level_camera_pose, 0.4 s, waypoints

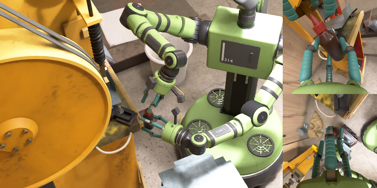R -64 1410 1114, -45 87 -18, 2 21 98, 46. L -83 1499 1103, -85 0 52, 52 4 85, 57. Camera 1570, -5 77 64, 100 7 0
R484852528455587482502521598046 L479875526415500552552504585057

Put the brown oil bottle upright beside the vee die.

R486853529434568468441481579046 L479875526415500552552503585048
